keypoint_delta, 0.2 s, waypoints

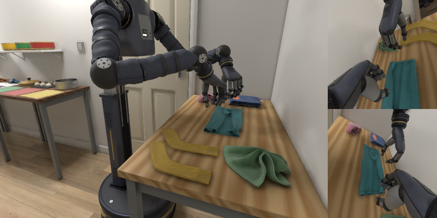R 194 226 731, 1 100 0, 82 -1 58, 29, tips 15 25 124, 21 69 125, 4 69 125, -13 70 122, -28 72 109. L 304 224 854, 0 100 0, -19 0 98, 30, tips 15 -24 125, 21 -69 125, 4 -69 125, -12 -70 122, -27 -72 109. Base. Camera 1172, -1 32 95, 100 2 0

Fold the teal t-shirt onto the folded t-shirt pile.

R501495507509500498493500503t500500500i500499500m500500500r500499500l500499500 L499495468506500499492500497t500500500i500500500m500501500r500500500l500500500 B500500500
